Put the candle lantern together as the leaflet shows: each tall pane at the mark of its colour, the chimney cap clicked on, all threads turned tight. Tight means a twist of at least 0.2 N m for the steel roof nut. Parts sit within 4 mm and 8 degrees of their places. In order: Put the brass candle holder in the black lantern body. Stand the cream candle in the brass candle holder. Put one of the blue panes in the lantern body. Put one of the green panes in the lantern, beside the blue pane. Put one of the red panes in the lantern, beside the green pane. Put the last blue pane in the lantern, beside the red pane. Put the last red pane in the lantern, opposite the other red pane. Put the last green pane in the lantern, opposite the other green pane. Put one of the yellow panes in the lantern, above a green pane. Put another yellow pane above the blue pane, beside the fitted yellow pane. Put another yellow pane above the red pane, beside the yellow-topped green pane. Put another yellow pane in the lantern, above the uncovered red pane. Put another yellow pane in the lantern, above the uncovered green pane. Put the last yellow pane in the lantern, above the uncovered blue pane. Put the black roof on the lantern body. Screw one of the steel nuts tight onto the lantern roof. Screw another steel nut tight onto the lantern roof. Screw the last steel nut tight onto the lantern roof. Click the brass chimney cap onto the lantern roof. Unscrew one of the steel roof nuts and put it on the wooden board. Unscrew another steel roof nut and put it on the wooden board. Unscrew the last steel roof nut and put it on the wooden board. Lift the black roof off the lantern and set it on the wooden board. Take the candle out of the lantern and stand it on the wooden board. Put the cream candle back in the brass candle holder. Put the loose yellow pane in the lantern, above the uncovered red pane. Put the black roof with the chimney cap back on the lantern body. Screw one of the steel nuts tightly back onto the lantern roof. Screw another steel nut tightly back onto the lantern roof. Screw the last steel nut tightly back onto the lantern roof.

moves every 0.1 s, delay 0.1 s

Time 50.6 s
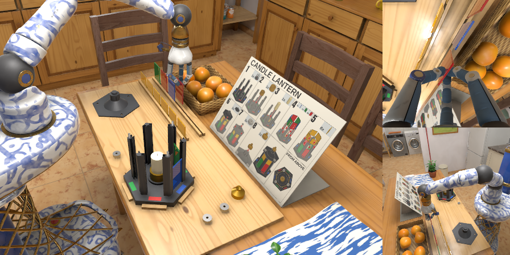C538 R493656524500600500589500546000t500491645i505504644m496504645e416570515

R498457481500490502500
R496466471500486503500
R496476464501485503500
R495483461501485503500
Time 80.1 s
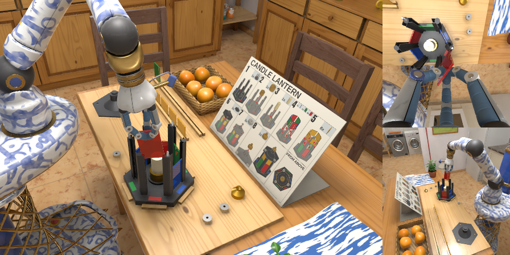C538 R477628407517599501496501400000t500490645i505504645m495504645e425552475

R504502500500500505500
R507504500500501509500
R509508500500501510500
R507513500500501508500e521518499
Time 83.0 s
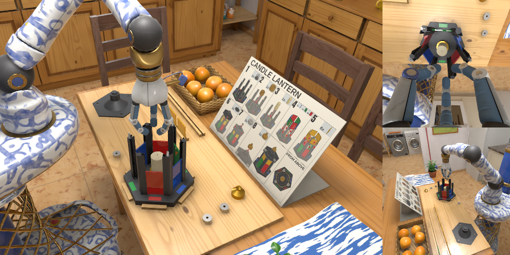C538 R479632423503600500503499400025t500480646i518510646m482510646e429557484

R497503554501482501500
R497503554500479501500
R496504554500477501500e472495521
R497505554501476500500e474496518
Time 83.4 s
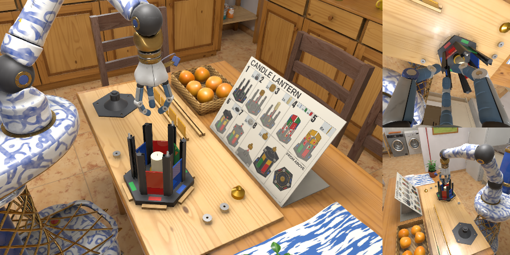C538 R476634447502600500532499405025t500480646i518510646m482511646e415553495

R497506554501476500500
R497506554500476501500
R497507554500477501500
R497507553501477500500
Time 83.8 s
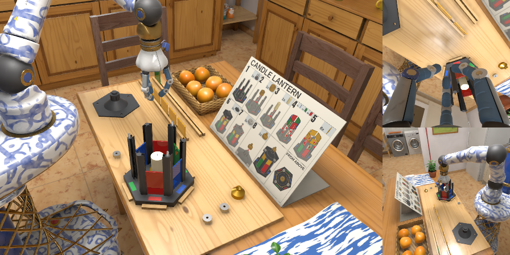C538 R474637471502600500564499423025t500480646i518510646m482511646e403552502

R497507553501476500500
R497508553500476501500e488504510
R498508553500477501500e491506512
R498507553501477500500e492505510
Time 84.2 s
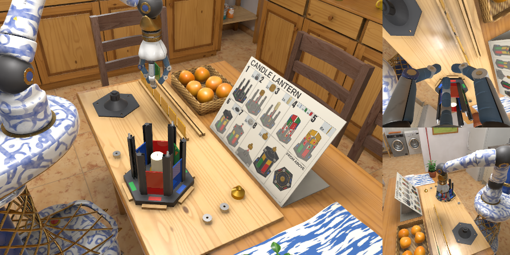C538 R472640495501600500587499451025t500480646i518510646m482511646e396552506

R497507553501476500500
R497508553500477500500
R497508554500477500500
R497508554501476501500
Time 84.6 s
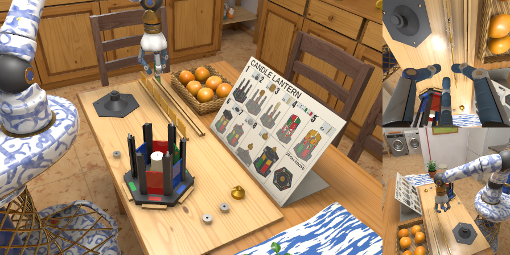C538 R470644519501600499599499485025t500480646i518510646m482511646e393555511

R497508553501476501500e502514513
R498507553501477500500e503516515
R497507554501478500500
R497508553501481500500
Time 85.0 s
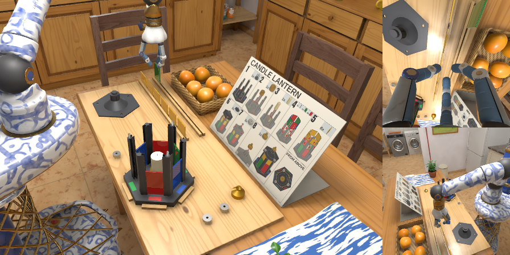C538 R468647543500600500598500521025t500480646i518510646m482511646e394562517

R498508553501484500500
R498509551500487500500
R499512546501492500500
R499513535501496500500
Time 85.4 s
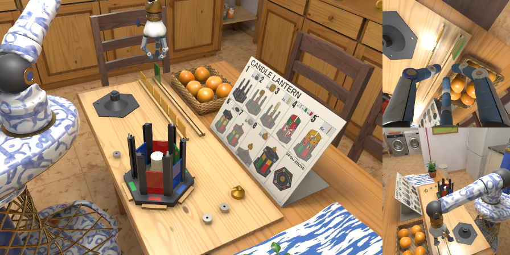C538 R466650566500600499590500543025t500480646i518510646m482511646e398571524

R500514520501498500500
R500511509
hold
hold
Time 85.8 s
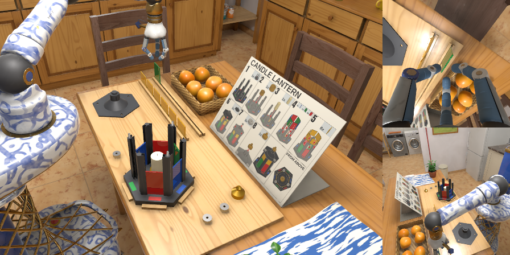C538 R465656574500600499589500546025t500480646i518510646m482511646e401579528

hold
hold
hold
R501505500t500504500i496498500m503497500
R502512500
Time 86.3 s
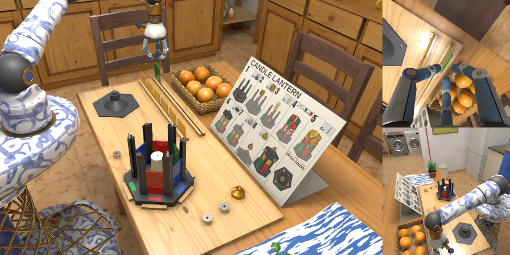C538 R465656574500600500589500545025t500480646i518510646m482511646e401578528

R503520500i496498500m504498500e501512506
R503524500t500504500i496498500m504498500
R501521501i496498500m504498500
R500514500t500504500i496497500m504498500
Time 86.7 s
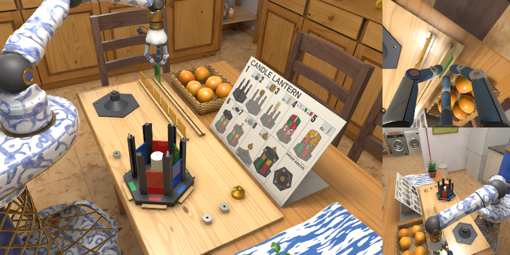C538 R466664574500600500589500545016t500484646i514508646m486508646e402583530

R500507500t500504500i496497500m504498500
Rt500504500i496497500m504497500
Rt500500501i496497500m504497500
Rt500499500i500500499m504497500
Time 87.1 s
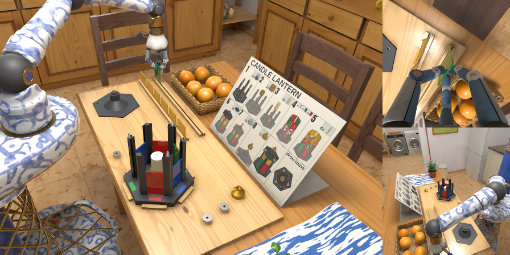C538 R466668574500600500589500545007t500488646i510506647m490506647e402584530

Rm505497500
Rt500507497i493496496m506496496
Rt500518491i479488487m519489485
Rt500527483i469482474m529483472
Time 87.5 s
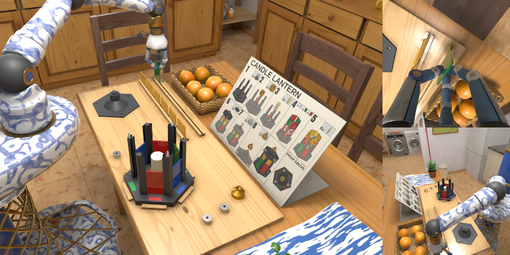C538 R466668574500600500589500545004t500487647i508505646m494504647e402584530

R500498499t500528481i468481470m531481469
R500492500
R501484500
R501473499
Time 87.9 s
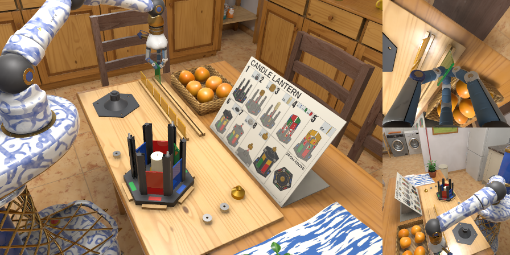C538 R466666574500600500589500545000t500490646i505504645m495504645e402584530

R500462495500502500500
R499460483500506500500
R498464469499510500500
R498473459499515500500e483474488
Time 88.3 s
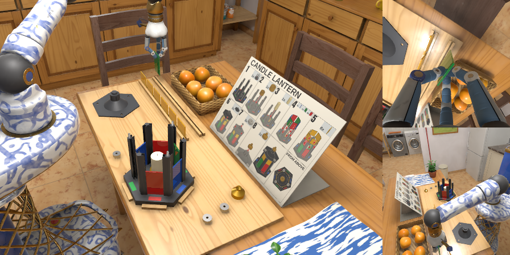C538 R467652571500600500591500542000t500490646i505504645m495504645e400576526

R497480453499521499500
R497484450498527499500
R497485448498532499500
R498485448498535498500
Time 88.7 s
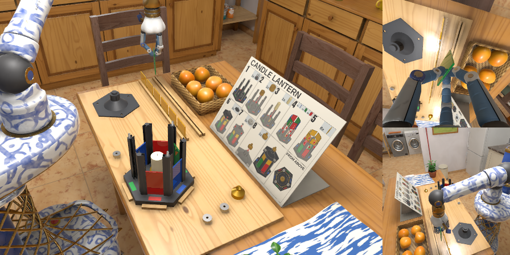C538 R466642551501600499599499512000t500490646i505504645m495504645e393564520

R497485449498535498500
R497486449498535498500e487491494
R498486449498536498500e488494496
R497486449498536498500e490495496
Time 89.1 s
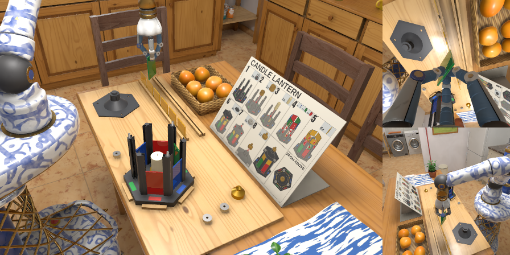C538 R466636528503600497592496460000t500490646i505504645m495504645e386557515

R497486449498535497500e492496496
R497485449499535497500e494498498
R497485449499536497500
R498486448499536496500
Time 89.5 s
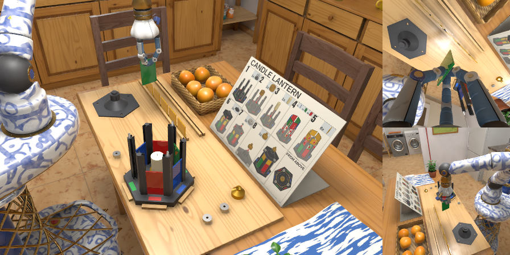C538 R465630506504600495558493419000t500490646i505504645m495504645e383554512

R498486448499535496500
R497486449499535496500
R497486449499536496500
R498486449499535496500
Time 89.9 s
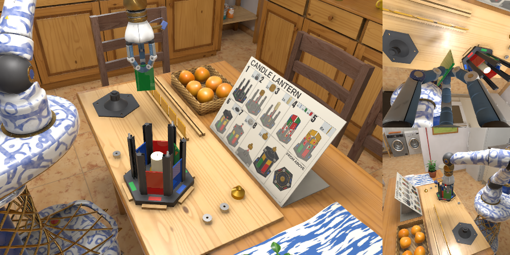C538 R465624483506600493508492401000t500490646i505504645m495504645e384554512

R498486448499535496500
R498487448500535495500
R497488449500535495500
R497491448500533495500e531506495
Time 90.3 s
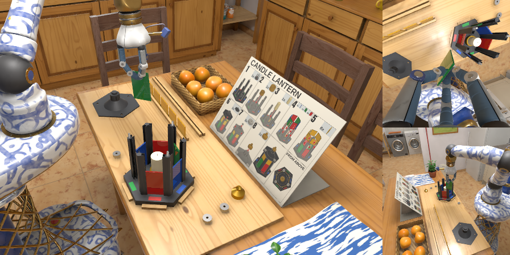C538 R464618460508599490455494411000t500490646i505504645m495504645e392556512

R498494448500531495500e533504491
R498496448500526496500
R497498448500521497500
R498504452499515498500
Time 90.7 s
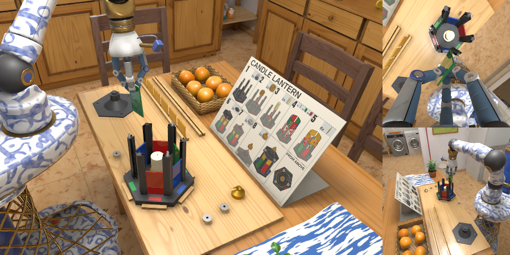C538 R464615437509599488420500440000t500490646i505504645m495504645e406556507

R498511461499508498500
R499514476499504499500
R499513489
R500508497
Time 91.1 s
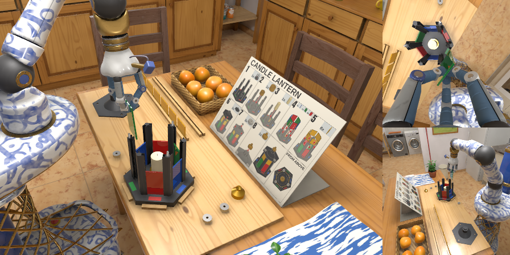C538 R463619420509599487411502454000t500490646i505504645m495504645e415554497

hold
hold
R500500501
hold
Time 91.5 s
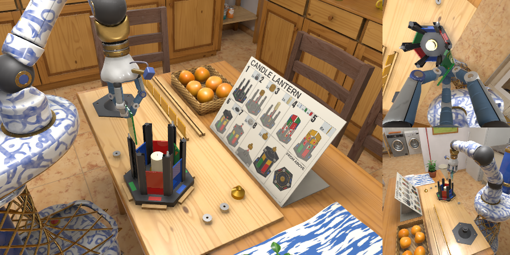C538 R463621419509599486411502454000t500490646i505504645m495504645e416555497

hold
hold
R500501500
R500503500499499500500
R501505500
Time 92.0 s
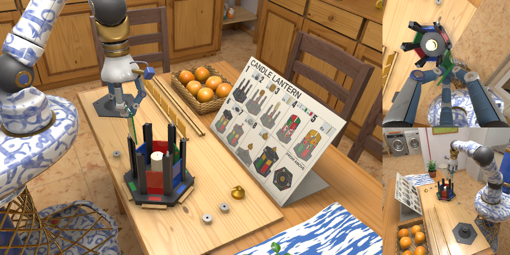C538 R463621419509599486411502454000t500490646i505504645m495504645e416555497

R501505500499498501500
R500505500
R500505500499499500500
R500505500
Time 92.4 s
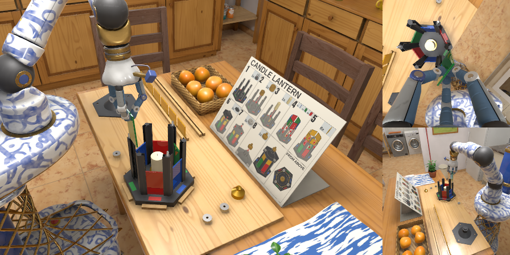C538 R464624419509598485412500452000t500490646i505504645m495504645e416555498

R500505500
R499505501
R499505503
R499505502
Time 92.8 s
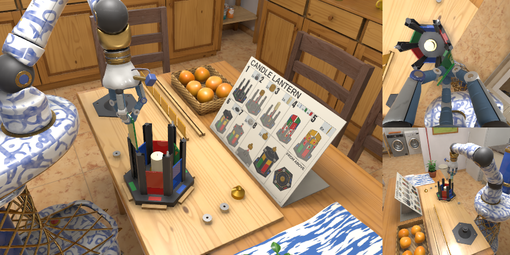C538 R463626420509598484412500452000t500490646i505504645m495504645e416556498

R500505500
R500504499
R500502499
R500501500
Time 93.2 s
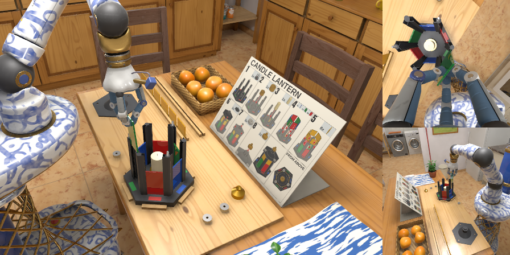C538 R463628420509598484413500452000t500490646i505504645m495504645e416556499

hold
hold
R502502496505500502500
R504504493510500504500
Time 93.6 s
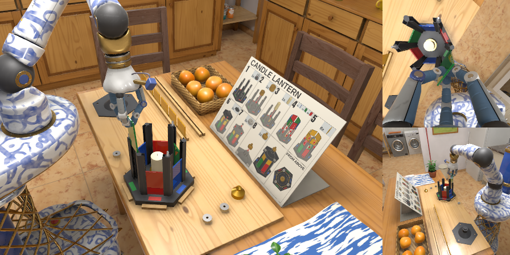C538 R463629420509598484413500452000t500490646i505504645m495504646e417556499

R504508491510500505500
R503512493509500504500
R502519496505500502500
R500526498
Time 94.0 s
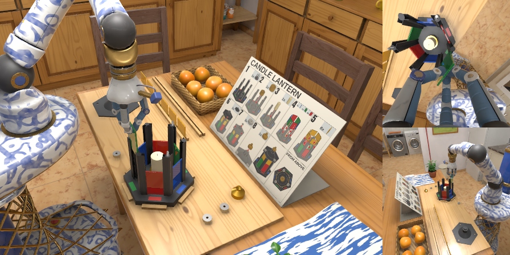C538 R465632417502600498412501452000t500490646i505504645m495504646e424555487

R499537500500500500500
R499546500e518515498
R499547499e519517498
R499543500t500521487i476485480m525485479
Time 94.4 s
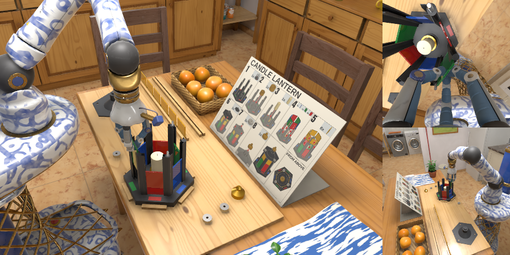C538 R465649417501600500413501451000t500490646i505504645m495504646e431559485

R499531500t500507496i491494494m509495494
R499519500t500499500i501500500m499500500
R499509499t500499500i501501500m499501500
Rt500499500i501501500m499501500
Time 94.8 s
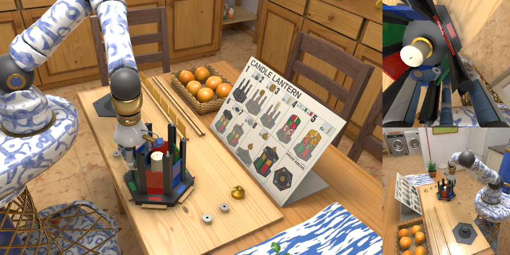C538 R465663417501600500413501452002t500488646i505504645m494504646e436564484

Rt500499499i502501499m499501499
Rt500498499m498501499
Rt500498499i502501500
R500498500t500498499m498501500
